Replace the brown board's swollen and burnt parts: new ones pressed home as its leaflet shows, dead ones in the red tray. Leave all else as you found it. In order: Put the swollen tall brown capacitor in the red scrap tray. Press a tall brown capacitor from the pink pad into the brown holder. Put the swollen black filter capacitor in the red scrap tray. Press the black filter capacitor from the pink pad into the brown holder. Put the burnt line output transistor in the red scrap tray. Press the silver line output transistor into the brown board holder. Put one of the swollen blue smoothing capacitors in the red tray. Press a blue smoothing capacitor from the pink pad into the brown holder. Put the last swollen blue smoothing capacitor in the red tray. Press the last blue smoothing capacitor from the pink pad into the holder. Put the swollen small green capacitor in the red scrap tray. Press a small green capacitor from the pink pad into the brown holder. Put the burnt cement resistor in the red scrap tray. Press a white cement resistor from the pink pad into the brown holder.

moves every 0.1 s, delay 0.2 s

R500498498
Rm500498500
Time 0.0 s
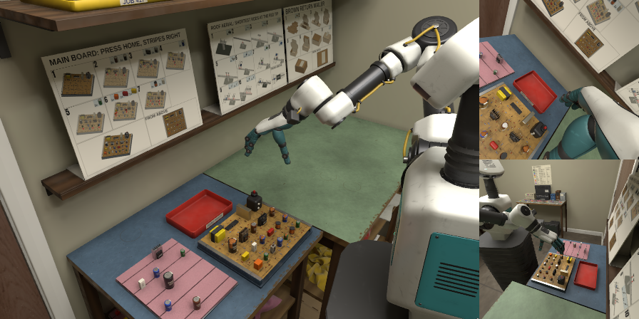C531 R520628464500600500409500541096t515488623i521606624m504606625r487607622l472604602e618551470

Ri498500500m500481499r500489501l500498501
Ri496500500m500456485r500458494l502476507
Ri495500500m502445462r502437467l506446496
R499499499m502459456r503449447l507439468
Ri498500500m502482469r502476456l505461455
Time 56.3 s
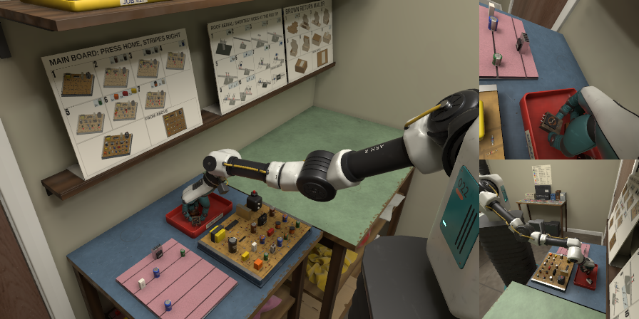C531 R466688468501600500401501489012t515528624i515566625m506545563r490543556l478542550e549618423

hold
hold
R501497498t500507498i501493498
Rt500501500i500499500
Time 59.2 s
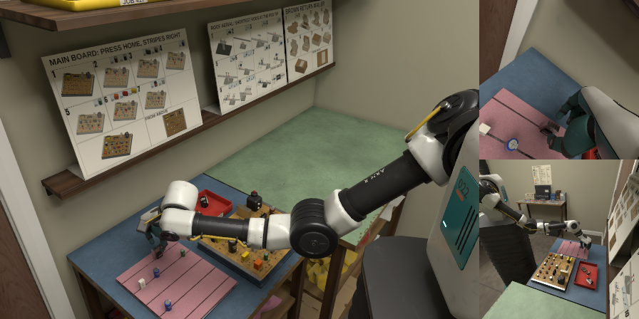C531 R444677428500600500422500563016t515525625i515568626m507544574r490540566l479539559e539626387

R501507499
R501504499
hold
hold
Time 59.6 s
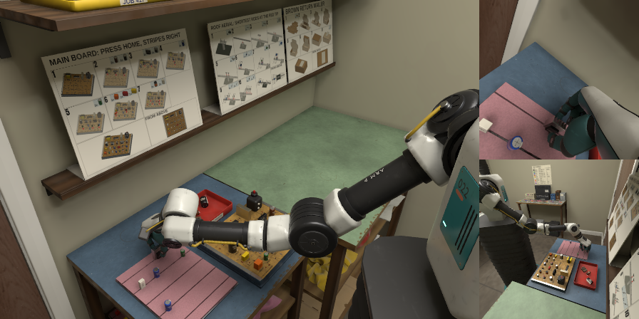C531 R444683428501600500422501562013t515527624i515567626m507544574r490540566l479539559e539626388

hold
Rt500505500i500494500
hold
Rt500505500i500493500
Rt500505500i501493500
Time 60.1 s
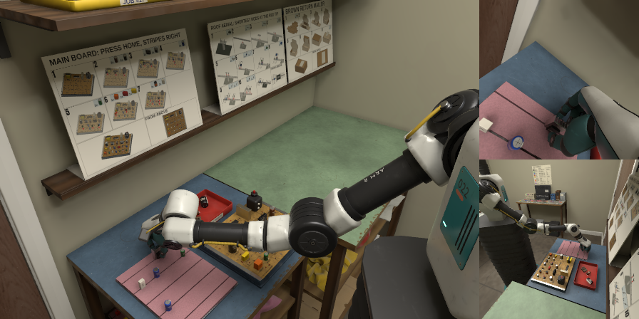C531 R444683428500600500422500562010t515529625i515564626m507544574r490540566l479539559e539626388

Rt500501500i500497500
Rt500506498i501493497
R501499499t501512496i502487495m500500497r500500497l501500497
Rt502517494i503484493
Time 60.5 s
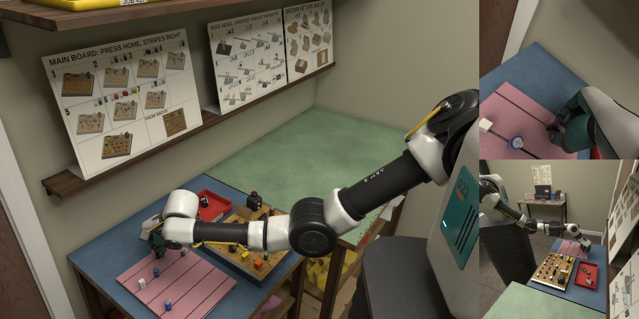C531 R444683428500600500422500562006t515531625i515560627m507544574r490540566l479539559e539626388

R501497499t502516495m500500497r500500497
R501494499i503484494m500500497r500500497l501500497
R501491499m500500497
R501489499m500500497r500500497
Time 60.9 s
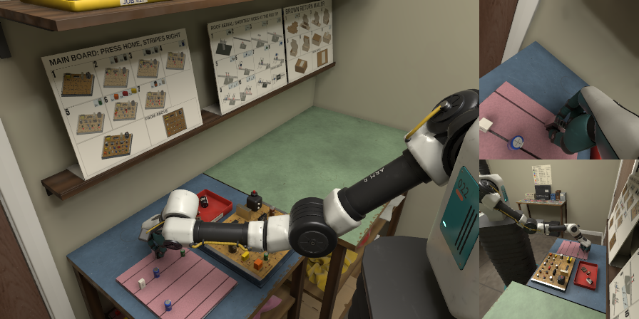C531 R444683428500600500422500562004t515533624i516559625m507544571r490540562l479539557e539626388

R501489499m500500497r500500497l500500498
R500491499
R500494499t502516495m500500497r500501498l500501498
hold
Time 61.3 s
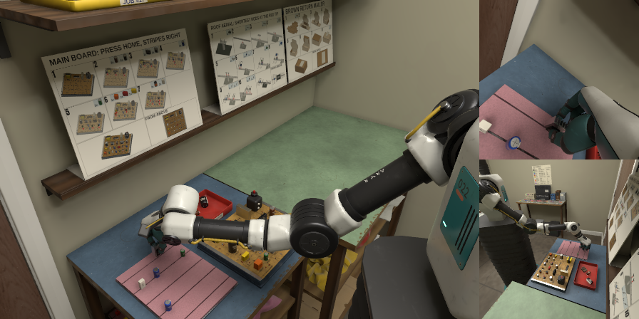C531 R444680428500600500422500562004t515533624i516559625m507544567r491540559l479539554e539626388

Rm500500497r499501499l500501499
hold
Rm500501498r499501499l500501499
R502496499
R503493500
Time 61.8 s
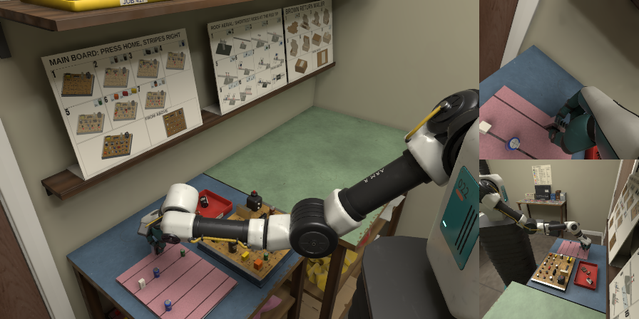C531 R444679428500600500422500562004t515533624i516559625m507544563r490541557l479540552e539626388

R510488501r500501499l500501499
R522484504
R536481507
R547479510500501499500
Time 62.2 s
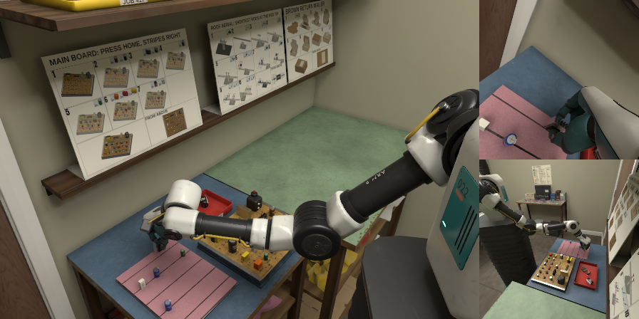C531 R447676428500600500422500562005t515533624i516559625m507545563r490542556l478542551e541627388

R555480511
R560482512500501499500
R563485512
R563490512
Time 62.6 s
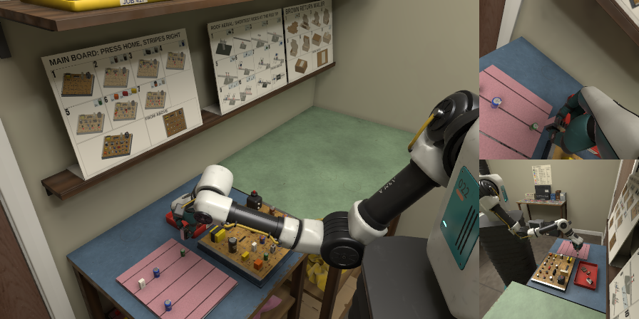C531 R467668433500600500422500563005t515533624i516559625m507545563r490542556l478542551e557637391

R559498512
R554507511499501498500
R542514508
R528519505
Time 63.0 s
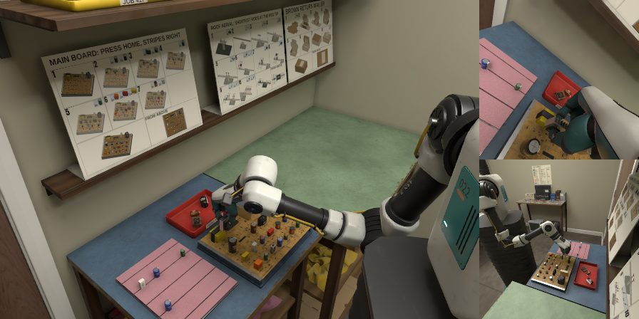C531 R493666438501600500423500564005t515533624i516559625m507545563r490542556l478542551e582643401

R515520502t503516495i502485495r500501500
R506517500
R501512499
R500507499
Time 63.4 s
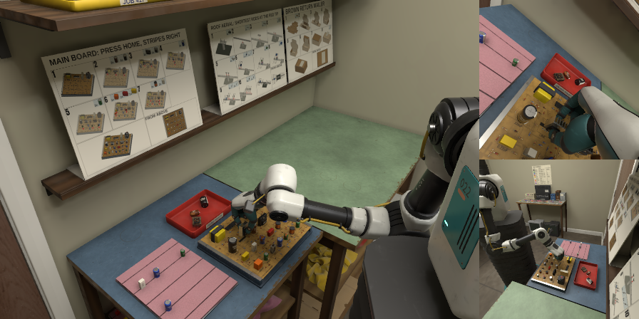C531 R504674441502600499423502564005t515533624i516559625m507545563r490543556l478542551e599642407

R500503500
hold
R500499499
hold
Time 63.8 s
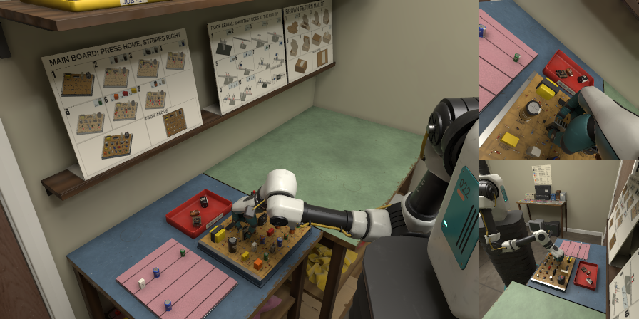C531 R505678441502600499423502564005t516533624i516559626m507545563r490543556l478542551e600642406

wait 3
R498499500
hold
R499499499
hold
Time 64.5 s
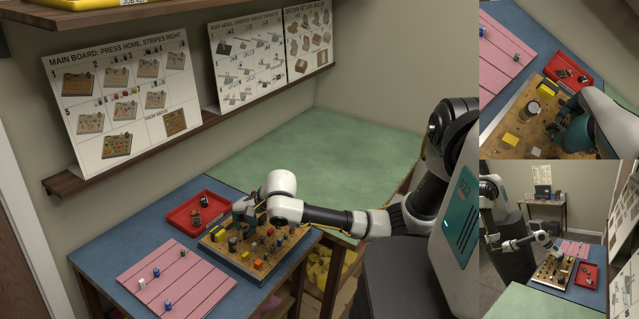C531 R504678441502600499423502564005t516533624i516559626m507545563r490543556l478542551e599642406

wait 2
R500499499500499500500
R500499499500498500500
R500500499
R500502499
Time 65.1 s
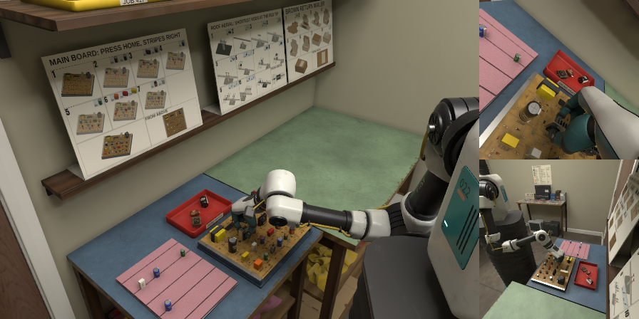C531 R504678441502600499423502563005t516533624i516559626m507545563r490543556l478542551e599642406

R500503499
R499503499
R499503499
R500503499
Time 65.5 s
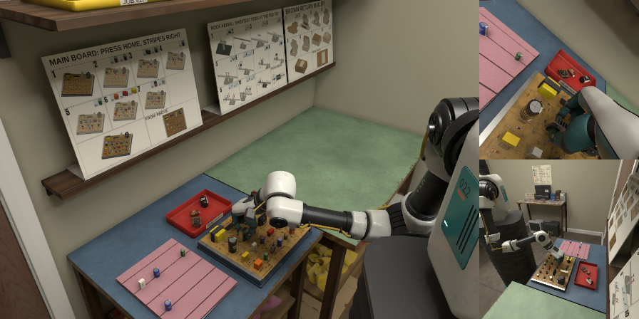C531 R504679441502600499422502563004t516533624i516559626m507545563r490543556l478542551e599642406

hold
hold
R499499499
hold
hold
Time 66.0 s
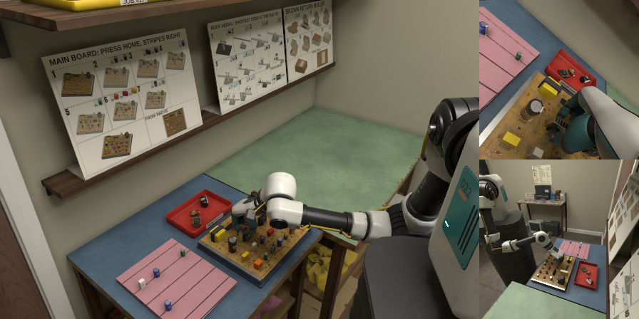C531 R504680441502600500422502563004t516533624i516559626m507545562r490543556l478542551e600642406

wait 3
R500499499t501509497i501491497
Rt500501500i500499500
R500498499t500498500i500502500
R500496499t500496500i500504500
R500494500t500493500i499508500m500500502r500499502l500499501
